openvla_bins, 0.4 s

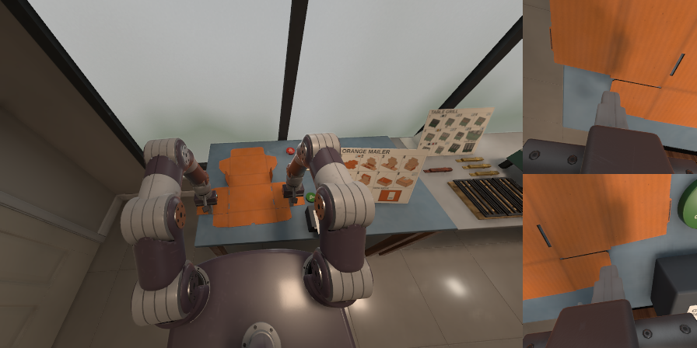R 152 148 885, 4 73 68, 99 -9 5, 0. L -252 182 862, 1 73 68, 99 -8 8, 0. Base. Camera 856, 0 -60 -80

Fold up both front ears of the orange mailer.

142 161 142 125 126 130 0 117 163 141 126 129 126 0 128 128 128
